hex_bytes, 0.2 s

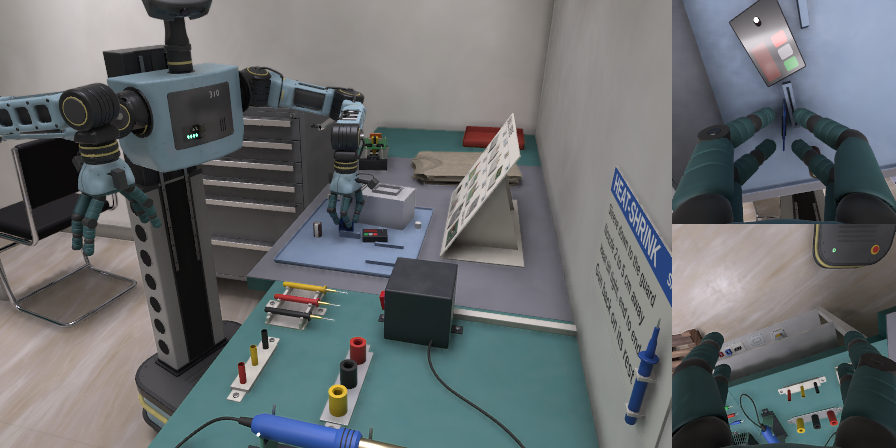R -395 383 818, 0 100 0, 60 0 80, 112, tips 19 -66 131, 19 66 131, -19 66 131, -19 -66 131. L 15 552 1230, -1 100 -1, -52 -1 -85, 16, tips 18 16 131, 19 -16 131, -19 -16 131, -19 16 131. Base. Camera 602, -1 42 91, 100 2 0

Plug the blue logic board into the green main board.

8008008008008008000008008008008008008008008008008008008008008028118047F07FFDA9800800800800800800800800800800800800800800800
